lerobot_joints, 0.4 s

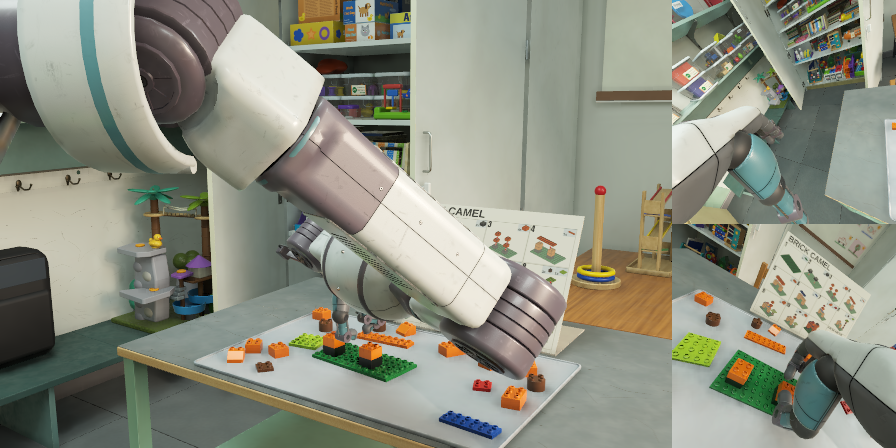R joints 48 42 -50 108 10 -87 81, 688 -255 65, 6 -2 -100, 83 -55 6, 10, tips 24 37 132, 27 79 134, 9 55 81. L joints 94 51 -59 118 54 -106 73, 682 236 467, 0 0 -100, -93 -37 -1, 119, tips 22 14 152, 30 -130 154, 6 -130 154. Torso joints 521. Camera -559 -514 522, 96 23 -18, 24 -97 -1
{"right_j1.pos": 47.8, "right_j2.pos": 42.4, "right_j3.pos": -49.7, "right_j4.pos": 107.5, "right_j5.pos": 10.5, "right_j6.pos": -87.3, "right_j7.pos": 80.8, "right_grip.pos": 8, "right_thumb_x.pos": 24.3, "right_thumb_y.pos": 36.5, "right_thumb_z.pos": 131.5, "right_index_x.pos": 26.6, "right_index_y.pos": 78.9, "right_index_z.pos": 133.9, "right_middle_x.pos": 8.7, "right_middle_y.pos": 54.8, "right_middle_z.pos": 80.6, "left_j1.pos": 94.3, "left_j2.pos": 51.3, "left_j3.pos": -58.9, "left_j4.pos": 117.6, "left_j5.pos": 53.9, "left_j6.pos": -105.7, "left_j7.pos": 73.4, "left_grip.pos": 100, "left_thumb_x.pos": 21.6, "left_thumb_y.pos": 13.5, "left_thumb_z.pos": 151.9, "left_index_x.pos": 29.9, "left_index_y.pos": -129.6, "left_index_z.pos": 153.6, "left_middle_x.pos": 5.8, "left_middle_y.pos": -130.2, "left_middle_z.pos": 154.5, "t1.pos": 520.5}

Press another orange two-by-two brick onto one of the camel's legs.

{"right_j1.pos": 52.1, "right_j2.pos": 29.6, "right_j3.pos": -53.0, "right_j4.pos": 101.6, "right_j5.pos": 5.0, "right_j6.pos": -99.0, "right_j7.pos": 86.7, "right_grip.pos": 10, "right_thumb_x.pos": 24.3, "right_thumb_y.pos": 35.7, "right_thumb_z.pos": 132.5, "right_index_x.pos": 25.6, "right_index_y.pos": 80.6, "right_index_z.pos": 134.7, "right_middle_x.pos": 8.8, "right_middle_y.pos": 54.4, "right_middle_z.pos": 91.5, "left_j1.pos": 94.3, "left_j2.pos": 51.3, "left_j3.pos": -58.9, "left_j4.pos": 117.7, "left_j5.pos": 53.9, "left_j6.pos": -105.7, "left_j7.pos": 73.4, "left_grip.pos": 100, "left_thumb_x.pos": 21.6, "left_thumb_y.pos": 13.5, "left_thumb_z.pos": 151.9, "left_index_x.pos": 29.9, "left_index_y.pos": -129.6, "left_index_z.pos": 153.6, "left_middle_x.pos": 5.8, "left_middle_y.pos": -130.2, "left_middle_z.pos": 154.5, "t1.pos": 520.3}
